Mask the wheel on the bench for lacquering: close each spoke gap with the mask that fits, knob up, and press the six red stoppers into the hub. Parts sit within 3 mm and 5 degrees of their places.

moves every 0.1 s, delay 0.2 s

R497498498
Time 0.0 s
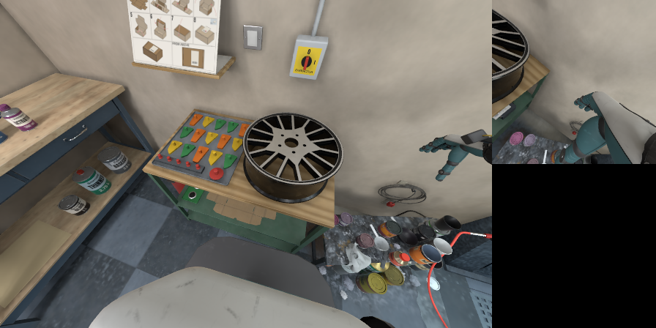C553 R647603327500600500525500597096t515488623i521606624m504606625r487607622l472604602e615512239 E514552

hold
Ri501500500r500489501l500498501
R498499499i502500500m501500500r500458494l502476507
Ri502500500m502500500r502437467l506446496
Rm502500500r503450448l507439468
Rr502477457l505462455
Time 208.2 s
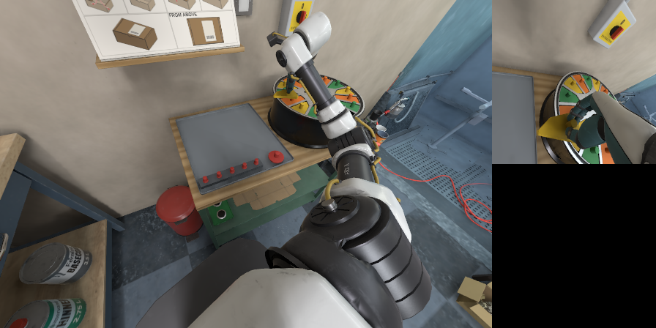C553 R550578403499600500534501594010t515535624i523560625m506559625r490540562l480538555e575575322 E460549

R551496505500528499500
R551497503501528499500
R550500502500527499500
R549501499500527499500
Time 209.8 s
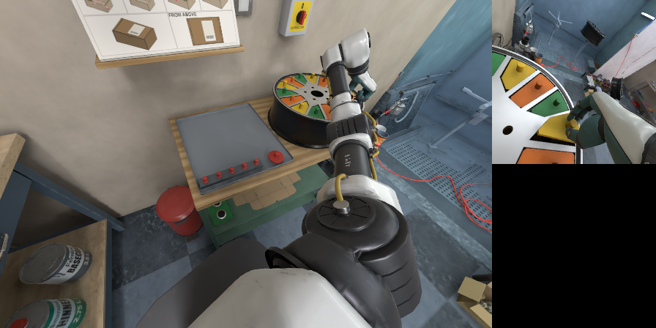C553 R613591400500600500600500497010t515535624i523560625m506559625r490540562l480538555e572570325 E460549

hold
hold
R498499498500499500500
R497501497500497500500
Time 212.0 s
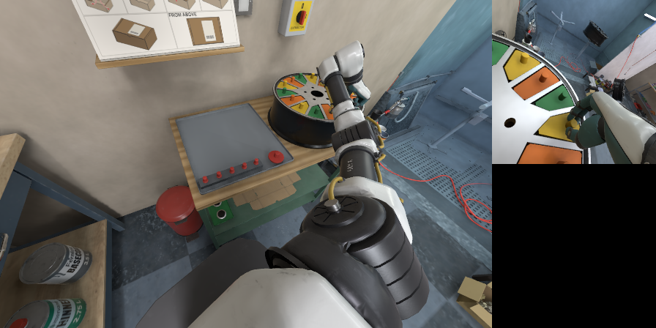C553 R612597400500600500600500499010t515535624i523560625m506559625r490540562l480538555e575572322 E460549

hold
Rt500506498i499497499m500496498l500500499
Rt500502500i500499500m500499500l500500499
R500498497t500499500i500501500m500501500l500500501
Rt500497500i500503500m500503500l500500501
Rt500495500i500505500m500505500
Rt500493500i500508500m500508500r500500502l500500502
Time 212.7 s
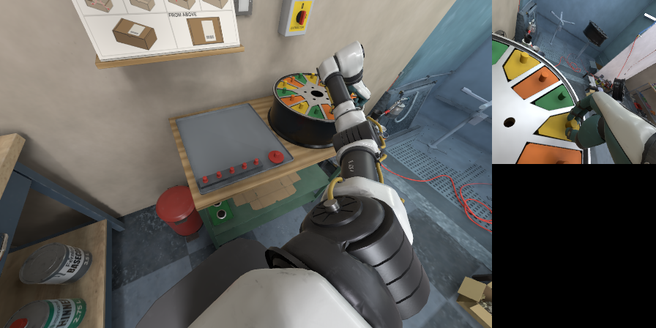C553 R612597400500600500600500499012t515533625i523561626m506560626r490540562l479538555e576572322 E460549

Ri500505500m500506500
Ri500502500m500503500r500500502
Rr500500502l501500502
R499498497r500500502
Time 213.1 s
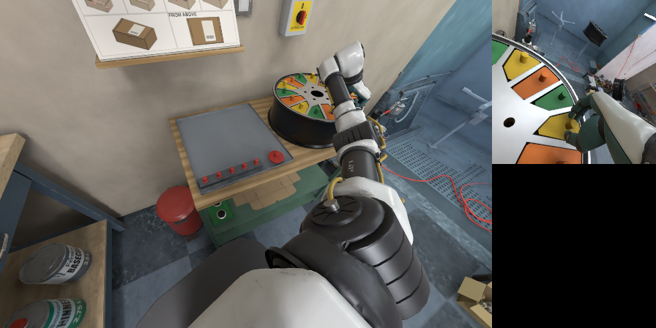C553 R612597400500600500600500499026t515527624i523568626m506568625r490540563l479538557e576572322 E460549

Rr500500502
Rl500501501
R500495497
R500487497
R498478498500499500500
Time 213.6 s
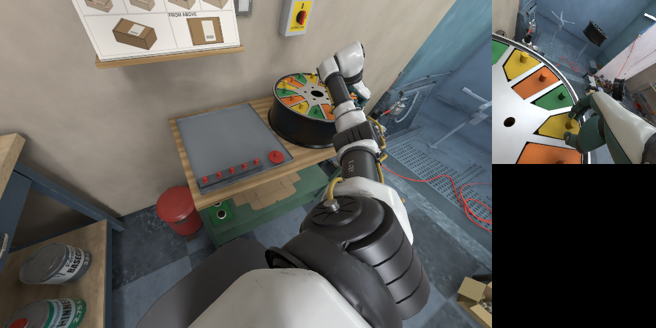C553 R612597400500600500600500499027t515526624i523568626m506568625r490540566l479538559e576572322 E460549

R491473501500493500500
R482472506500487500500
R470476509500479499500
R460481510500475500500
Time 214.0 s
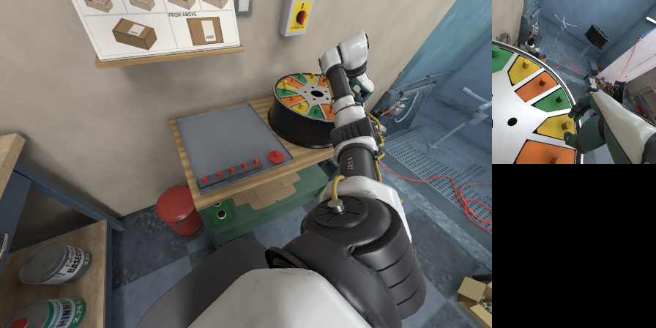C553 R609588401500600500600500508027t515526624i523568626m506568625r490540566l479539559e574570324 E460549

R452487508500472500500
R449489505500472501500
R446492502500473500500
R444494499500473501500
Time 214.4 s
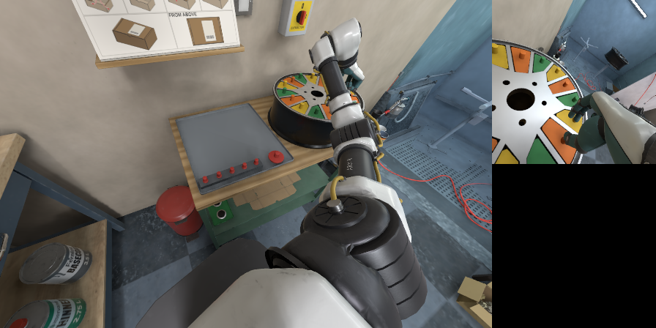C553 R592583405500600499591500542027t515526624i523567626m506568625r490540566l479539559e575572323 E460549

R443497496500473501500
R443498493500474501500
R442500489500474501500
R441502486500475501500
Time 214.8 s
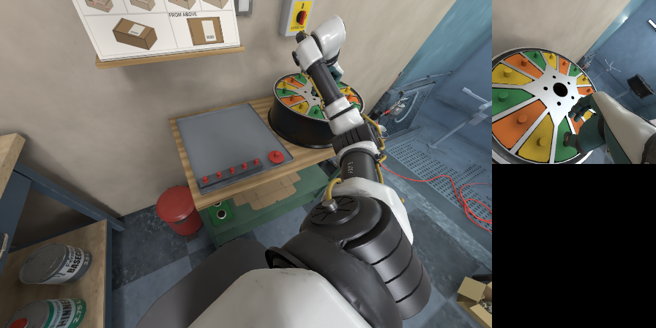C553 R573581405501600499573500568027t515526624i523567626m506568625r490540566l479539559e577574321 E460549

R441504482500475500500
R442506479500475501500
R443509475500476501500
R445511471500477501500
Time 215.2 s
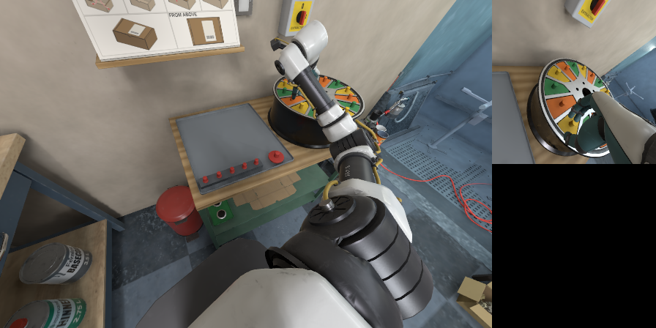C553 R547584398501600500542500591027t515526624i523567626m506568625r490540566l479539559e576579319 E460549

R446515468500477501500
R449517465500477501500
R452521462499478500500
R454523459499479500500
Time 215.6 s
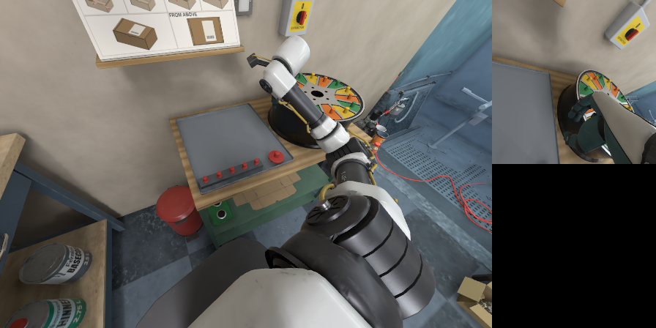C553 R527590386500600500512500599027t515526624i523567626m506568625r490540566l479539559e576585317 E460549

R456527457500480500500
R459528455500481500500
R463531454500483500500
R466532453499484501500
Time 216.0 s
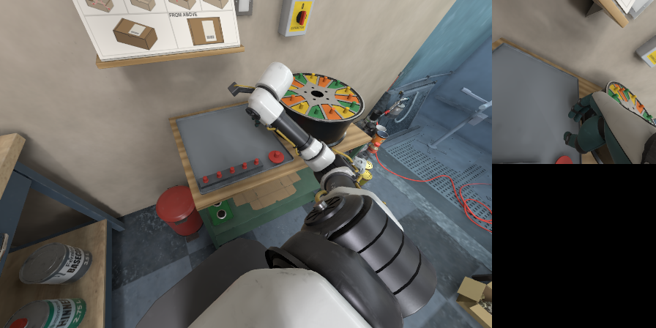C553 R512599372501600500488500599027t515526624i523567626m506568625r490540566l479539559e570596313 E460549

R470533454499486500500
R473533455500488500500
R477531459500490500500
R481528463500492500500
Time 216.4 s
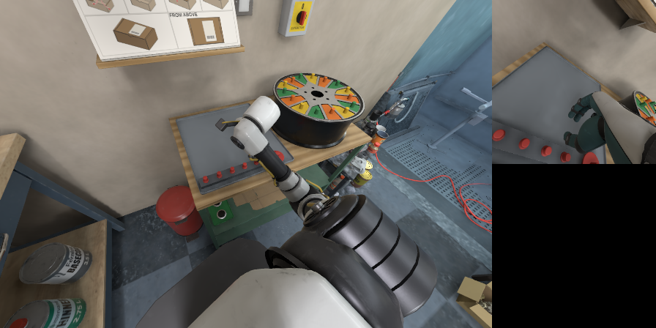C553 R500612355500600500468500595027t515526624i523567626m506568625r490540566l479539559e555617298 E460549

R486521472500494500500
R490515480
R494507489
hold
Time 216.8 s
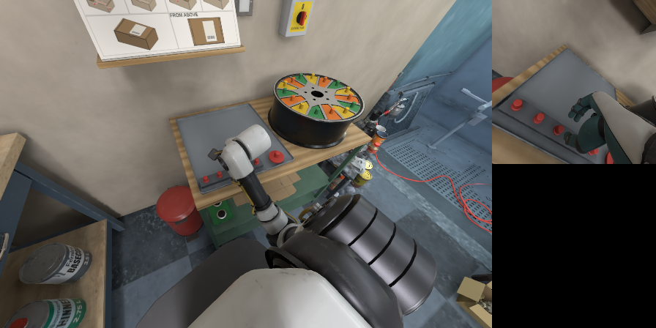C553 R493622342500600500458500591027t515526624i523567626m506568625r490540566l479539559e537630276 E460549

hold
hold
hold
R500498499500499500500
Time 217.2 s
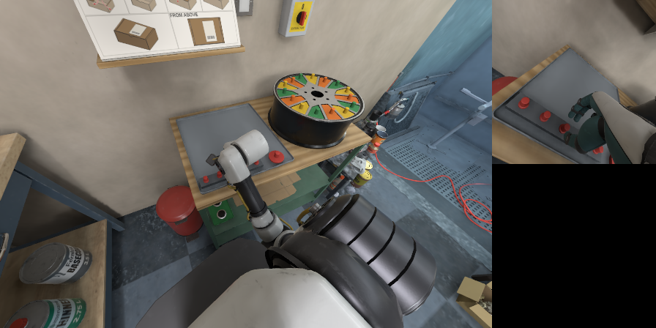C553 R492624341500600500458500591027t515526624i523567626m506568625r490540566l479539559e533631271 E460549

R500503499t500505500i500495500m500495500
R500512500
R500517500t500505500i500494500m500494500
R500518499t500504500i500494500m500494500
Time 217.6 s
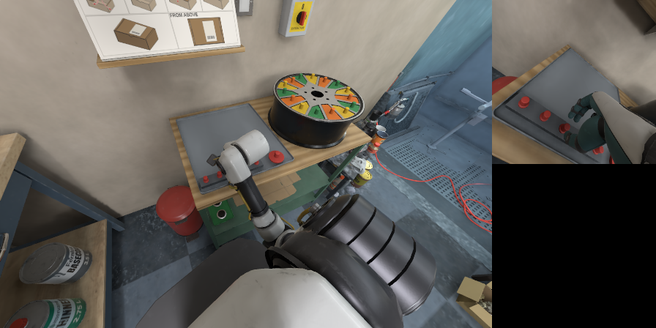C553 R493625341500600500457500590022t515528624i523565626m506565626r490540566l479539559e534631271 E460549

R500513499t500504500i500494500m500494500
Rt500504500i500494500m500494500
R499501499t500501500i500497500m500499500
Rt500506498i500497498m500498498r500500499
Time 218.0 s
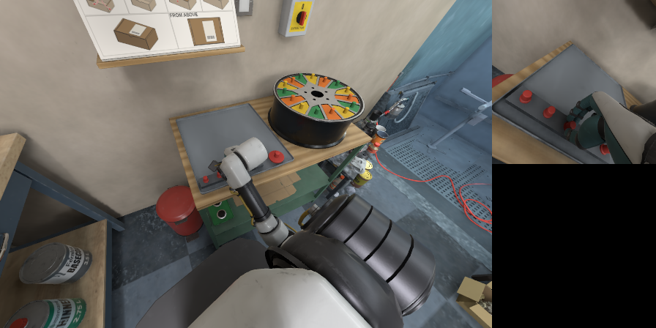C553 R493631341500600500457500590011t515533625i523558626m506558626r490540566l479539559e537631267 E460549

Rt501511496i499496497m500496497r500500497l500501498
Rt501514495i499495497m499494497l501500497
Rr500500497l501500497
Ri499494498r500500497l501500498
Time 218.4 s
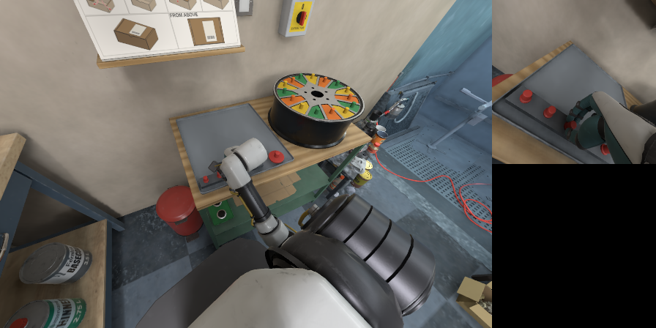C553 R493632341500600500457500590008t515534624i524557625m506558625r490540564l479539557e537631267 E460549

Rt501511497r500500497l500500498
R499499500r500500497l500500498
R499499501
Rr500501497l500501498
